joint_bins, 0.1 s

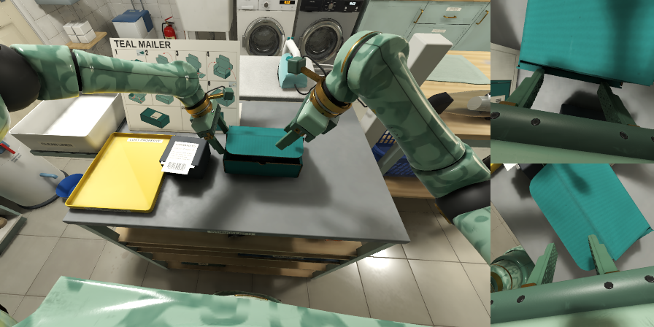R joints 62 24 -46 111 110 -122 40, 463 -50 199, 15 42 -90, 94 -34 0, 46. L joints 100 30 -118 79 135 -58 -38, 547 124 79, 1 -39 -92, -100 -2 -1, 79. Torso joints 358. Base. Head 6 53. Camera 131 8 526, 59 7 -80, 11 -99 0

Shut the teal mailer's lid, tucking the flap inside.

135 119 113 130 117 116 132 107 128 128 128 128 128 128 128 183 128 128 128 128 128 128
